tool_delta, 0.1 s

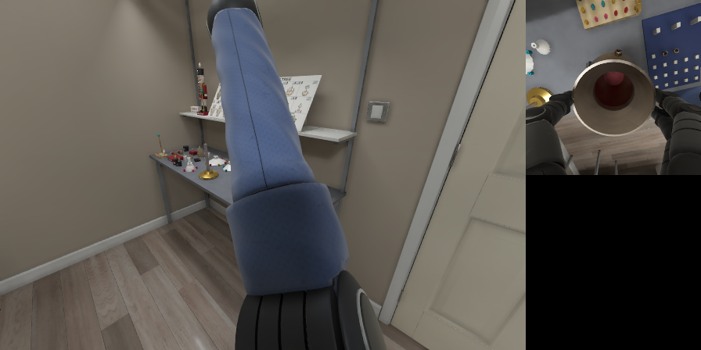R -75 264 1012, 0 100 0, 47 0 -88, 121, tips 0 -74 177, 15 69 178, -15 70 178. Base. Head -72 22. Camera 1284, 0 39 92, 100 0 0

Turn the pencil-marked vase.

R500500497500500459485t500515502i500489502m500489501 B500500500 E500500
